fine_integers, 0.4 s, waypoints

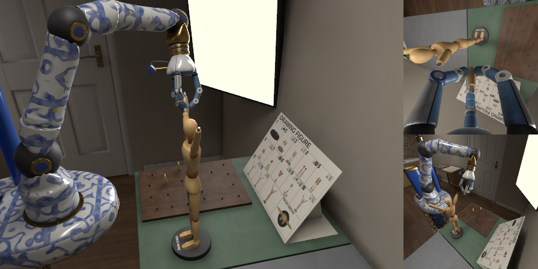R 468 111 430, 0 -47 -88, 49 77 -41, 12, tips 0 -13 145, 13 7 145, -12 6 146. Base. Camera 334 -772 828, 18 85 -49, 98 -21 -2
46850,11064,43013,7471,28349,-7085,1206,0,-1332,14529,1349,745,14533,-1178,631,14563,0,0,0

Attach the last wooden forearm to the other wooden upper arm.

45715,7368,48719,7349,27963,-7982,0,0,-367,14029,-51,45,13833,263,73,13768,1,-5,1
